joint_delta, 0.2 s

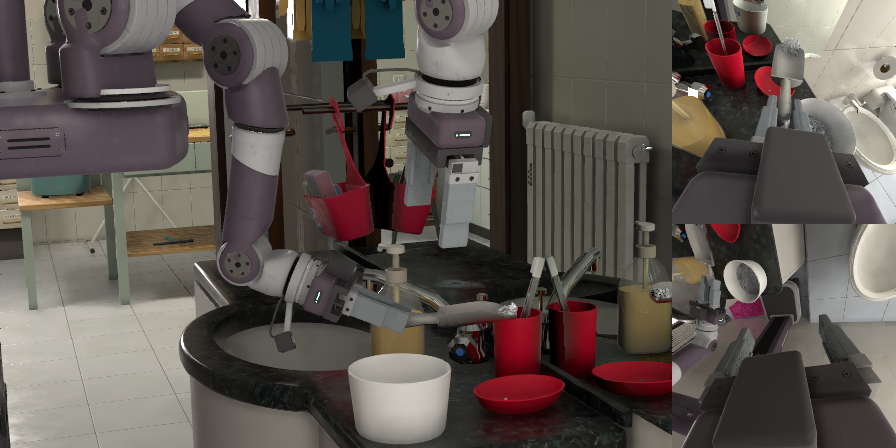R joints 40 34 15 102 19 41 -56, 361 -383 1183, 0 28 -96, 0 -96 -28, 94. L joints -50 75 43 73 23 -78 5, 416 -105 997, 84 -41 -37, -44 -90 0, 21. Torso joints 990. Camera -69 -1475 1377, 28 95 -17, 96 -29 -3

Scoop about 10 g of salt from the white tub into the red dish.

L492479464498566598496479
